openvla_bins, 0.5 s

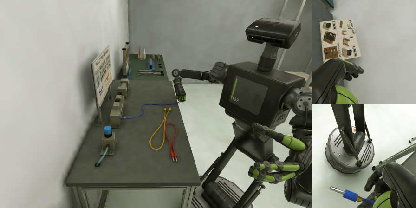R 193 -31 1457, -11 75 65, 44 63 -64, 14, tips 17 27 106, 17 67 107, 7 44 74, -10 40 66, -21 39 59. L 237 96 416, -93 -30 19, 35 -65 68, 96, tips 15 12 123, 21 -106 124, 4 -106 125, -13 -107 122, -28 -104 102. Base. Camera 1540, 4 -87 -49

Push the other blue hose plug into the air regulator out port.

134 141 142 128 124 130 38 128 128 128 128 128 128 128 128 128 128 128 128 128 128 128 128 128 128 128 128 128 255 128 128 128 128 128 128 128 128 128 128 128 128 128 128 128 128 128 128
